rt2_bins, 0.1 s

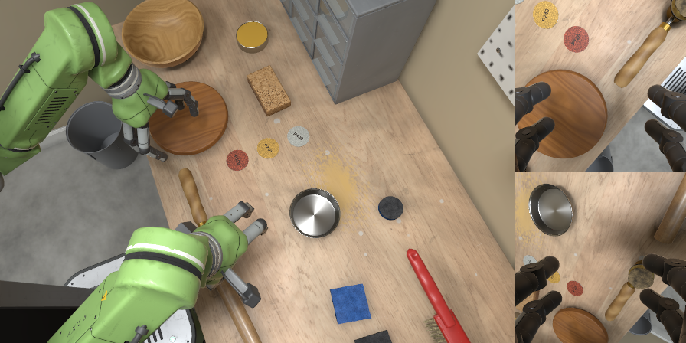R 513 -48 191, 25 17 -95, -87 -40 -30, 74, tips 18 -44 147, 18 46 147, -18 46 147, -18 -46 147. L 470 199 168, 16 -15 -98, -80 -60 -4, 86, tips 18 50 147, 18 -52 147, -18 -52 147, -18 52 147. Camera 549 -166 823, 6 33 -94, 93 -36 -7

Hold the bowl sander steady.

0 123 134 129 115 122 167 109 128 129 128 128 128 128 128 128 128 128 128 128 126 120 128 129 125 110 102 128 128 128 128 129 128 128 129 128 128 127 128
